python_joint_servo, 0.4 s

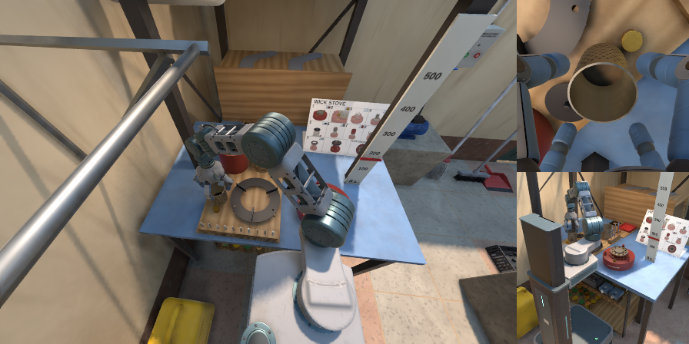R joints -4 -60 39 87 0 54 -24, 419 414 124, 0 0 -100, 2 100 0, 94, tips 0 -56 157, 57 0 157, 0 57 157, -57 0 157. Torso joints 589. Base. Head 7 53. Camera 14 172 794, 60 7 -79, 12 -99 0
arm.servo_j([-0.069, -1.053, 0.679, 1.512, -0.003, 0.951, -0.427])
arm.gripper.move(0.094)
arm.move_thumb(0.000, -0.056, 0.157)
arm.move_index(0.057, 0.000, 0.157)
arm.move_middle(0.000, 0.057, 0.157)
arm.move_ring(-0.057, 0.000, 0.157)
torso.move(0.589)
base.move(0.000, 0.000, 0.000)
head.move(0.121, 0.919)

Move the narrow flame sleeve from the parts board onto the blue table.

arm.servo_j([-0.071, -1.051, 0.725, 1.521, -0.002, 0.897, -0.437])
arm.gripper.move(0.084)
arm.move_thumb(0.000, -0.051, 0.157)
arm.move_index(0.052, 0.000, 0.157)
arm.move_middle(0.000, 0.052, 0.157)
arm.move_ring(-0.052, 0.000, 0.157)
